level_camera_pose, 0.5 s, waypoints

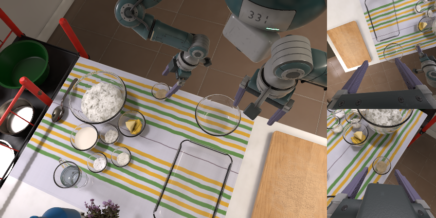R -55 874 461, -48 88 -6, -13 0 99, 80. L 171 616 242, -3 100 -1, -83 -2 56, 80. Camera 970, -7 92 38, 100 8 0
R486718365452588494487500599080 L543654311497600499417498556080

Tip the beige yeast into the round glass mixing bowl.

R478734365452588494487500599080
